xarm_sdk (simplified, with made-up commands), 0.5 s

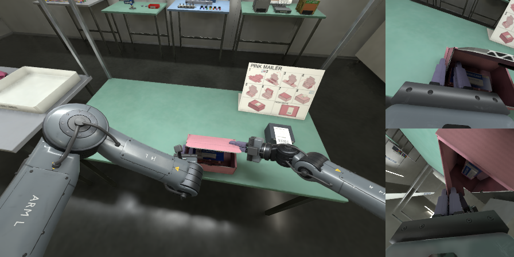R 600 -120 151, 33 87 -37, -69 -5 -72, 7. L 564 78 132, 90 4 -44, 7 -100 5, 22. Base. Head 8 52. Camera 235 10 711, 61 8 -79, 14 -99 0
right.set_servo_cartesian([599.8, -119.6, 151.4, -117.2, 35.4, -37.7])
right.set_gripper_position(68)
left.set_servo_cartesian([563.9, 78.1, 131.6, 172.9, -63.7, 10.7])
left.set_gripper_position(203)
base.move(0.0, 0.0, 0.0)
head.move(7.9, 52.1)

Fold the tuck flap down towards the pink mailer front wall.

right.set_servo_cartesian([597.9, -119.3, 149.3, -116.1, 36.9, -37.1])
right.set_gripper_position(2)
left.set_servo_cartesian([517.2, 91.1, 167.1, 180.2, -59.6, 1.2])
left.set_gripper_position(113)
